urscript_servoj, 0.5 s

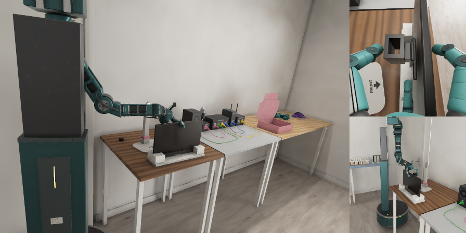R joints 92 26 67 67 -59 64, 184 -603 977, 22 -67 -71, -93 6 -35, 100, tips 0 -59 152, 51 29 152, -50 29 152. Torso joints 797. Base. Camera -1034 -208 1408, 92 -29 -27, -27 -96 11
servoj([1.6009, 0.4514, 1.1624, 1.1656, -1.0281, 1.1233])
rq_move(82)
set_thumb([0.000, -0.059, 0.152])
set_index([0.051, 0.029, 0.152])
set_middle([-0.050, 0.029, 0.152])
set_torso([0.797])
set_base([0.000, 0.000, 0.0000])

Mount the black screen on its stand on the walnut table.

servoj([1.6011, 0.4511, 1.1636, 1.1651, -1.0289, 1.1245])
rq_move(150)
set_thumb([0.000, -0.037, 0.152])
set_index([0.032, 0.018, 0.152])
set_middle([-0.033, 0.019, 0.152])
set_base([0.000, 0.000, 0.0002])
